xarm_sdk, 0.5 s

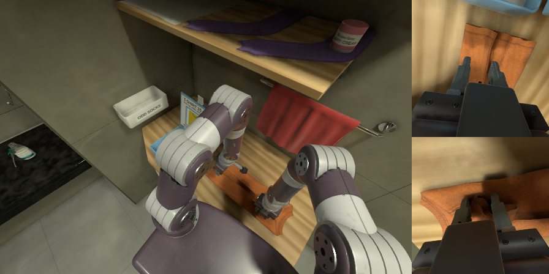R 315 -53 879, -1 0 -100, 12 99 0, 38. L 360 204 939, 3 17 -99, 99 -11 2, 35. Base. Head 35 52. Camera 4 44 1702, 50 35 -79, 57 -82 0
right.set_servo_cartesian([315.3, -53.0, 878.6, -179.8, -0.3, 173.3])
right.set_gripper_position(340)
left.set_servo_cartesian([360.0, 204.4, 938.6, 179.1, -9.9, 84.0])
left.set_gripper_position(314)
base.move(0.0, 0.0, 0.0)
head.move(34.9, 52.1)

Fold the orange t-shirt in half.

right.set_servo_cartesian([328.0, -38.7, 912.6, -179.8, -0.4, 173.3])
left.set_servo_cartesian([360.0, 204.2, 938.6, 179.2, -9.9, 84.0])
base.move(0.1, 0.0, 0.0)
